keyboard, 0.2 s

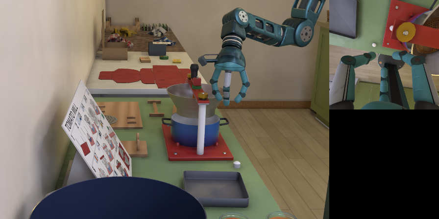R 204 389 1389, -1 100 -1, 24 1 97, 46, tips 0 -31 152, 27 16 152, -27 16 153. Base. Camera 1356, 1 30 96, 100 -2 0

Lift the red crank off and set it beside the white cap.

> a18 r31 w29 e3
